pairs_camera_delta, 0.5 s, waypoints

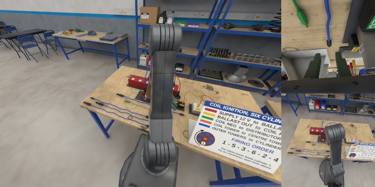R 266 105 726, 67 68 29, 37 -65 67, 30. Base. Head 22 44. Camera 658, 0 -72 -70

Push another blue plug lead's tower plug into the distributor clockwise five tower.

position x=+61 y=+57 z=+26 rotation rx=+2.4 ry=-3.3 rz=+4.1 | base forward=+0 left=+0 turn_left=+0.0
